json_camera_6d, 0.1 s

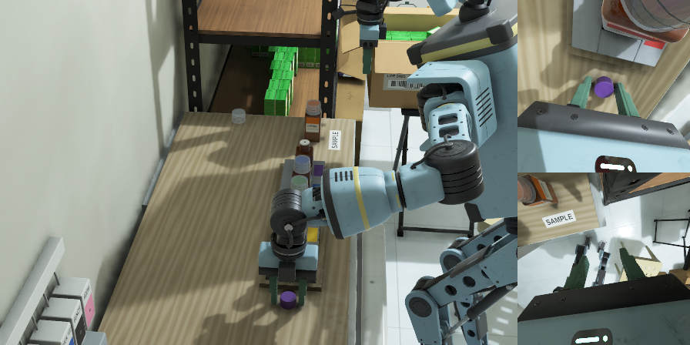R 289 -291 2107, 1 83 55, 11 -55 83, 56. L 58 250 1570, 1 84 54, 99 5 -10, 43. Base. Camera 1102, -1 -83 -55
{"right": {"position": [0.289, -0.291, 2.107], "rotation": [-0.994, -0.048, 0.099, 0.109, -0.548, 0.829], "gripper": 0.056}, "left": {"position": [0.058, 0.250, 1.570], "rotation": [0.116, -0.541, 0.833, 0.993, 0.054, -0.103], "gripper": 0.043}, "base": [0.000, 0.000, 0.000]}

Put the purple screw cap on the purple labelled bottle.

{"right": {"position": [0.289, -0.290, 2.107], "rotation": [-0.994, -0.048, 0.099, 0.109, -0.549, 0.829], "gripper": 0.056}, "left": {"position": [0.058, 0.250, 1.570], "rotation": [0.116, -0.540, 0.833, 0.993, 0.054, -0.103], "gripper": 0.025}, "base": [0.000, 0.000, 0.000]}
